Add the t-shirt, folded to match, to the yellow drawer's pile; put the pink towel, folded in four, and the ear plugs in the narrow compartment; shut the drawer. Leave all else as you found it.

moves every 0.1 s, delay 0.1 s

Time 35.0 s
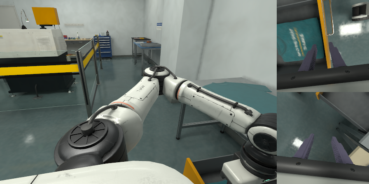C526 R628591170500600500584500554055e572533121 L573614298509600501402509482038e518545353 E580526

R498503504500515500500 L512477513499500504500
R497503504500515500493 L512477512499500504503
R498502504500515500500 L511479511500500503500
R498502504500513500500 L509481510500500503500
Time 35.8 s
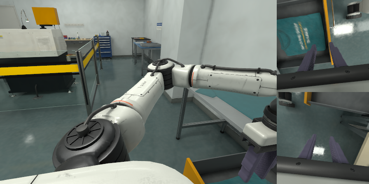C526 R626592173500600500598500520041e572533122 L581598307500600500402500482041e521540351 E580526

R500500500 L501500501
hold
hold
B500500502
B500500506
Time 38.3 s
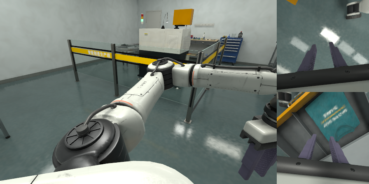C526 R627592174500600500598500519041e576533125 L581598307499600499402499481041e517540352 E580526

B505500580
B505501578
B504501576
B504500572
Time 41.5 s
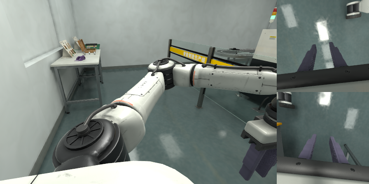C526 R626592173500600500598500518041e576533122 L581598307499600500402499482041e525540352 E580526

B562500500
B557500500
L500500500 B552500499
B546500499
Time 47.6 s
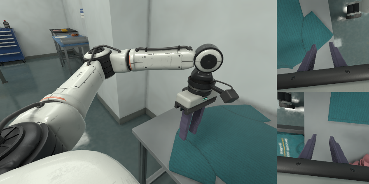C532 R635589244500600500575500566041e615530172 L527595336500600499425499434041e453537343 E549532

E348530
E358528
E377524
E405519
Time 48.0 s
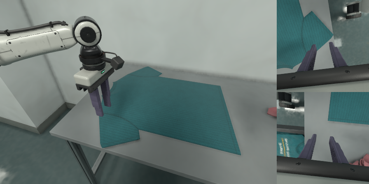C539 R597586319500600500521500598041e624527249 L456592329500600499478499402041e393534291 E512539

E438512
hold
hold
hold
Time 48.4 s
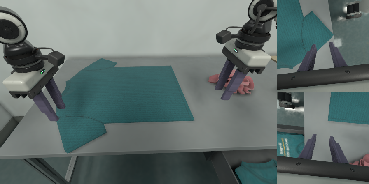C541 R575585337500600500500500600041e616526274 L436591317500600499499499400041e381533267 E500541

hold
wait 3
R500501500 L500501500
R499502501 L500502500
R497506502 L500505499
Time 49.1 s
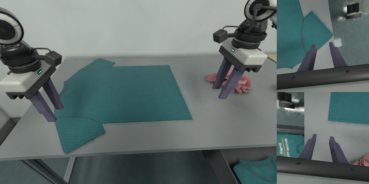C541 R575585337500600500500500600041e616526275 L435591317500600499500499400041e381533266 E500541

R495510504500499500497 L500508498500499500497
R492516506 L500512497
R489521508500499500500 L500517497500499500500
R487525510 L501521496500499500500
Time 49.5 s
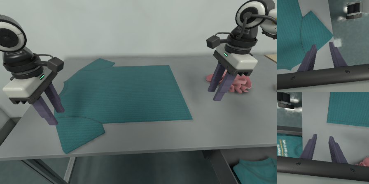C541 R571592340500600500498500600038e613529278 L435596316500600499501499400038e380535266 E500541

R486527511500499500500 L501522496500498500500
R485528511500498500500 L501523495500498500500
R485529512501498500496 L500523495501498500497
R486529511 L500523496
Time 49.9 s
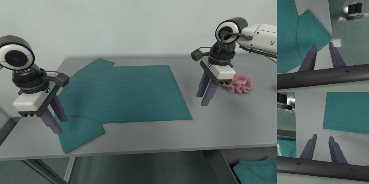C541 R565604345500600500496501600034e607534283 L435606314500600500504500400035e379539264 E500541

R487528510501499501500 L501523496500499500500
R489527508 L501523497
R492526506500499500500 L501523497500499500500
R495523504 L500522498e500505500
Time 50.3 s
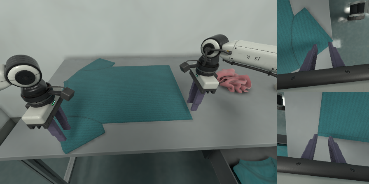C541 R560617348500600500495500600034e602540287 L436617312500600500505500400035e379543264 E500541

R497522503 L500521499e500504500
R499520501 L500519500e500506500
R500517500 L500517500e501505501
R500512500 L500512500
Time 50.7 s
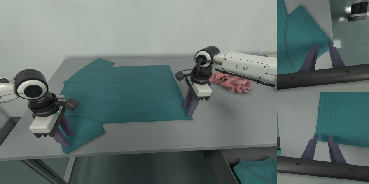C541 R559625349500600500495500600034e600544288 L436625312500600500506500400035e379545265 E500541

R500509500 L500508500
R500505500 L500505500
R500502500 L500503501
hold
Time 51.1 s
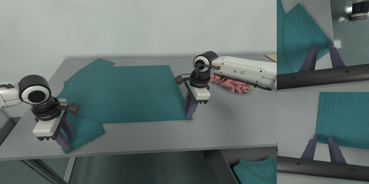C541 R559628349500600500494500600034e600545288 L436628312500600500506500400035e380546265 E500541

L500500500
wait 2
R500502500 L500501500
R500504500 L500503500
R500506500 L500506500
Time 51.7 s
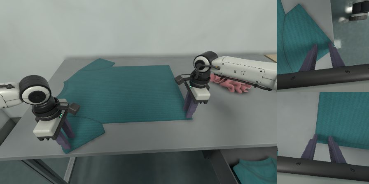C541 R559628349500600500495500600034e600545288 L436628312500600500506500400035e380546265 E500541

R500507500 L500507500
R500506500 L500506499
R500504500 L500505499
L500502500500500500497
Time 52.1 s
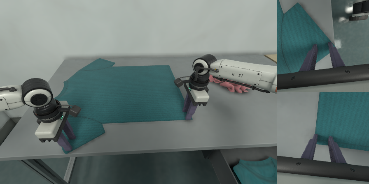C541 R559631349500600500494500600034e600546288 L436631312500600500506500400035e380547265 E500541

L500501500
hold
L500501500500500500509
hold
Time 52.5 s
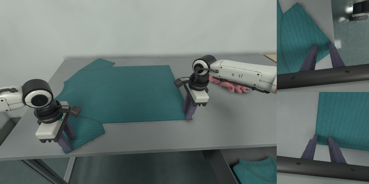C541 R559631349500600500494500600034e600546288 L436631312500600500506500400032e380547265 E500541

hold
hold
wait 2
R500502500500500500494 L500501500500500500495
L500502500
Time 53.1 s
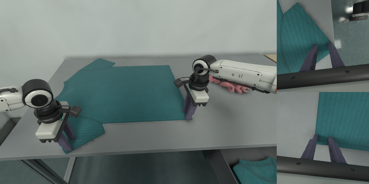C541 R559631349500600500494500600034e600546288 L436631312500600500506500400034e380547265 E500541

hold
R500502500
R500502500500500500497 L499502500500500500496
hold
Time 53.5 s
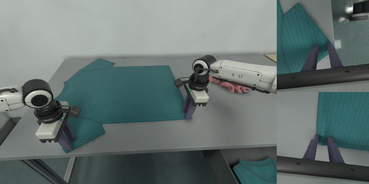C541 R559631349500600501494499600025e600546288 L436631312500600500506500400025e380547265 E500541

hold
hold
R500502499499500500495 L500502500500499500495
hold
hold
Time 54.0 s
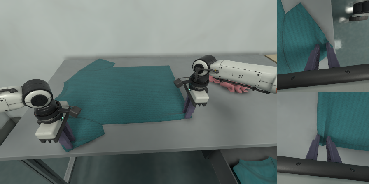C541 R559631349500600500494500600021e600546288 L436631312500600500506500400020e380547265 E500541

hold
R500502500499500500496 L499502500500500500496
hold
hold
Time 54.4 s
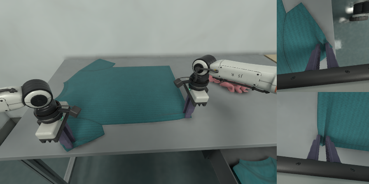C541 R559631349500600500494500600017e600546289 L436631312500600500506500400017e380547265 E500541

hold
R500502499500500500495 L500502500500500500496
hold
hold
R500502500
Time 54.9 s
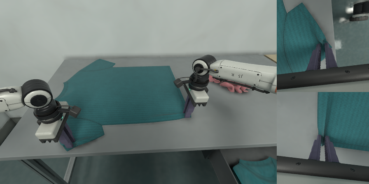C541 R559631349500600500494500600012e600546288 L436631312500600500506500400013e380547265 E500541

R500502500500500500497 L500502500500500501496
hold
hold
hold
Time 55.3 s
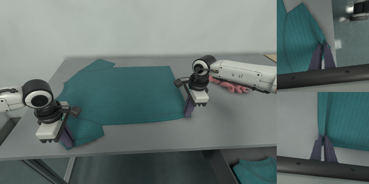C541 R559631349500600501494499600008e600546288 L436631313500600501506501400008e380547265 E500541

R500502499499500500495 L499502500499500500495
hold
L500502500500500500500
hold
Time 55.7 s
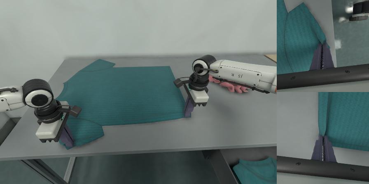C541 R559631349500600500494500600004e600546288 L436631313500600500506500400003e380547265 E500541

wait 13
L499501499
R500501499
R500499499 L500499499
R500498498 L500497498
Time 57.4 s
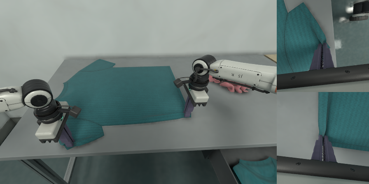C541 R559631349500600500494500600004e600546288 L436631312500600500506500400003e380547265 E500541

R500496497 L500496497
R500494495 L500494495499500500500
R501493493 L500493493
R501493490 L501493491499500500500
